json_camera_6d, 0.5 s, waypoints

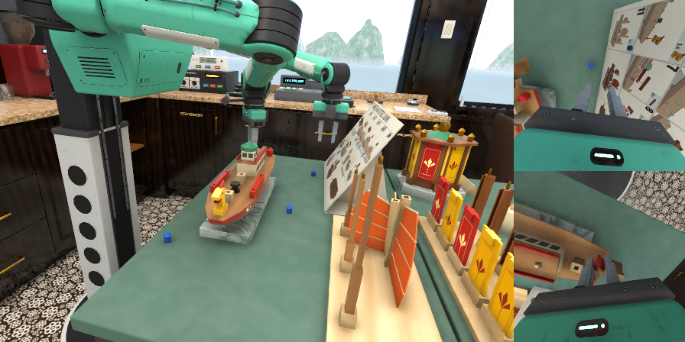R -15 -90 990, -4 93 36, -30 -36 89, 20. L 237 -111 1004, -5 93 37, 97 12 -19, 33. Base. Camera 1200, 4 -93 -36
{"right": {"position": [-0.015, -0.090, 0.990], "rotation": [-0.954, 0.070, -0.291, -0.296, -0.356, 0.886], "gripper": 0.020}, "left": {"position": [0.237, -0.111, 1.004], "rotation": [0.226, -0.350, 0.909, 0.973, 0.125, -0.194], "gripper": 0.033}, "base": [0.000, 0.000, 0.000]}

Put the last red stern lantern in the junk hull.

{"right": {"position": [-0.016, -0.073, 0.997], "rotation": [-0.954, 0.070, -0.291, -0.296, -0.357, 0.886], "gripper": 0.000}, "left": {"position": [0.237, -0.111, 1.004], "rotation": [0.226, -0.352, 0.909, 0.973, 0.124, -0.193], "gripper": 0.033}, "base": [0.000, 0.000, 0.000]}
